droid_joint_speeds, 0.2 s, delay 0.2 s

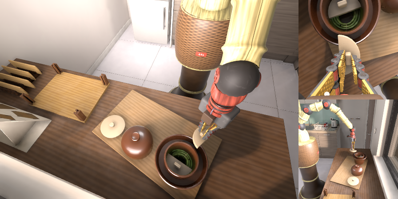R joints -5 36 29 75 0 39 39, 687 59 1012, 1 0 -100, -56 -83 0, 14. Torso joints 416. Base. Camera 948 -37 1536, -53 -22 -82, -30 95 -7

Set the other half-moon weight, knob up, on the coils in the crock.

[0.09, 0.18, -0.13, -0.25, 0.00, 0.22, 1.17, 1.00, 0.000, 0.000, 0.000, 0.00]
